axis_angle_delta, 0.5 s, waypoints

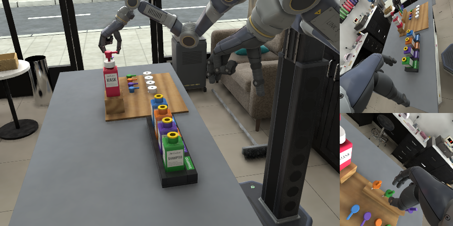R 574 -411 197, 0 0 -100, 100 1 0, 32, tips 15 23 125, 24 70 125, 6 70 125, -10 40 66, -21 39 59. L 381 446 351, 0 0 -100, -48 87 0, 96, tips 15 12 123, 23 -106 124, 6 -106 125, -10 -40 66, -21 -39 60. Base. Camera 683 1043 627, -22 -86 -46, -96 26 -3

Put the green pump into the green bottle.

right position: 0.9 -1.1 -0.5; rotation: -0.45 -0.86 -0.23 0.3; gripper: 3.2; thumb: 0.0 0.1 0.0; index: 0.0 0.0 0.1; middle: 0.0 0.1 0.0; ring: 0.0 0.0 0.0; little: 0.0 0.1 0.0
left position: 0.0 0.0 0.0; rotation: 0.98 -0.17 0.09 0.6; thumb: 0.0 0.0 0.0; index: -0.1 0.0 0.0; middle: 0.0 0.0 0.0; ring: 0.0 0.0 0.0; little: 0.1 0.0 0.1
base: 0.0 0.0 0.0
